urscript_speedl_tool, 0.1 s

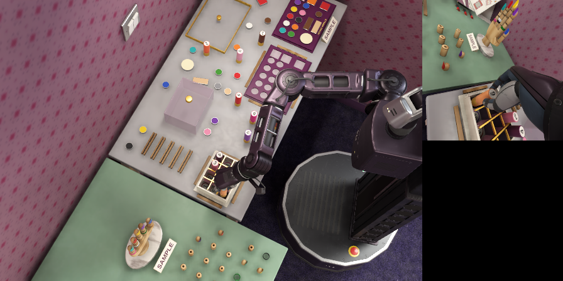R 68 1704 477, -3 100 0, -97 -3 -22, 10, tips 13 24 104, 13 56 105, 6 37 57, -8 35 51, -18 34 46. Base. Camera 1801, 1 94 35, 100 -2 0

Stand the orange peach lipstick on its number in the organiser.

speedl(in_tool([-0.005, -0.008, 0.046, 0.00, 0.00, 0.00]), a=5)
rq_move(255)
set_thumb([0.000, 0.000, 0.000])
set_index([0.000, 0.000, 0.000])
set_middle([0.000, 0.000, 0.000])
set_ring([0.000, 0.000, 0.000])
set_little([0.000, 0.000, 0.000])
set_base([0.000, 0.000, 0.00])
